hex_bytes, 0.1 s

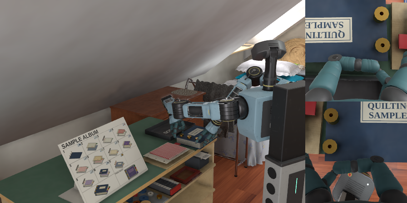R 287 812 1862, -39 88 27, 58 0 81, 55, tips 18 -92 115, 19 -21 85, -19 38 131, -19 -38 131. L 156 812 1961, 37 88 -29, -62 0 -78, 55, tips 18 92 115, 19 21 85, -19 -38 131, -19 38 131. Base. Camera 850, -1 29 96, 100 3 0

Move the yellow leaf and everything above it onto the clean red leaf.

81B80380D7EE7FD7F683380080080080080080080080080080080080081B80080D7FA80280D830800800800800800800800800800800800800800800800
